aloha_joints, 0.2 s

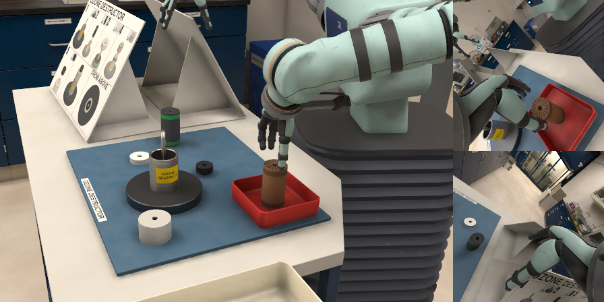R joints 132 41 -87 104 -122 96 -117, 468 31 1114, 0 0 -100, 100 0 0, 81, tips 13 -10 103, 18 89 104, 3 90 105. L joints 86 125 -91 120 -58 75 73, 314 395 972, 0 -1 -100, -15 99 -1, 63, tips 13 -1 105, 18 -77 106, 3 -77 105. Torso joints 207. Base. Camera 456 1152 1341, -7 -90 -43, -100 6 3
[1.493, 2.176, -1.591, 2.097, -1.012, 1.309, 1.275, 0.78, 0.013, -0.001, 0.105, 0.018, -0.077, 0.106, 0.003, -0.077, 0.105, 2.304, 0.721, -1.524, 1.819, -2.132, 1.675, -2.034, 1.00, 0.013, -0.010, 0.103, 0.018, 0.089, 0.104, 0.003, 0.090, 0.105, 0.207, 0.000, 0.000, 0.000]

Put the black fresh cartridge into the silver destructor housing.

[1.520, 2.119, -1.500, 2.110, -1.026, 1.321, 1.411, 0.79, 0.013, -0.001, 0.105, 0.018, -0.077, 0.106, 0.003, -0.077, 0.105, 2.303, 0.721, -1.524, 1.817, -2.132, 1.673, -2.036, 1.00, 0.013, -0.010, 0.103, 0.018, 0.089, 0.104, 0.003, 0.090, 0.105, 0.207, 0.000, 0.000, 0.000]
